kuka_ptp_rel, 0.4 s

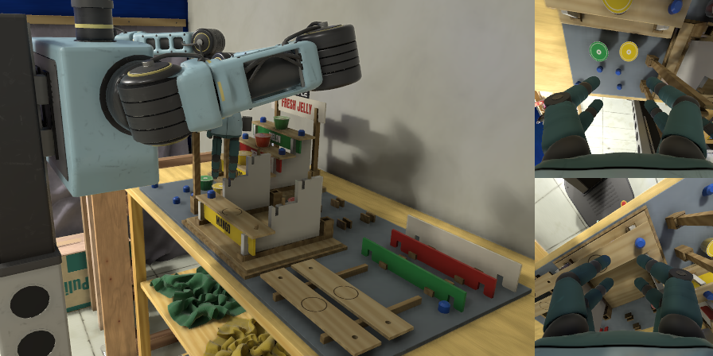R joints 104 13 -98 112 -76 79 -145, 316 36 159, -7 2 -100, 48 88 -2, 33, tips 18 -25 131, 19 24 131, -19 23 131, -19 -23 131. L joints 107 69 -97 124 -79 95 -29, 383 251 200, -3 -1 -100, 10 -99 1, 60, tips 19 37 131, 19 -39 131, -19 -39 131, -19 39 131. Torso joints 675. Base. Camera -164 -862 477, 53 79 -31, 84 -55 3

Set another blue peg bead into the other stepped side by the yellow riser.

R: PTP_REL {A1 3.15, A2 14.49, A3 -0.65, A4 2.04, A5 1.38, A6 3.96, A7 4.46}
R: GRIP(30.5)
R: SET_index({index_x 0.0, index_y -1.0, index_z -0.1})
L: PTP_REL {A1 -10.20, A2 5.71, A3 -6.27, A4 6.13, A5 -11.68, A6 -9.50, A7 5.45}
L: GRIP(39.8)
L: SET_thumb({thumb_x 0.0, thumb_y -6.5, thumb_z 0.1})
L: SET_index({index_x 0.0, index_y 6.1, index_z 0.1})
L: SET_middle({middle_x 0.0, middle_y 6.1, middle_z 0.1})
L: SET_ring({ring_x 0.0, ring_y -6.1, ring_z 0.1})
